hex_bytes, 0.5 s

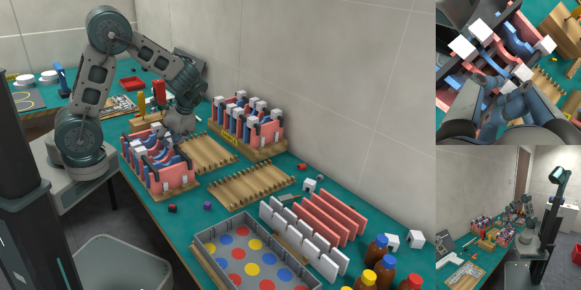R -152 581 964, -31 91 28, 82 11 56, 32, tips 0 -24 158, -14 0 132, 0 27 158, 23 0 97. Base. Camera 699, 0 53 85, 100 -1 0

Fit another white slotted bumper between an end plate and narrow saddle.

800800800800800800C3A8007DB7FD800800800800814805800800800800800800
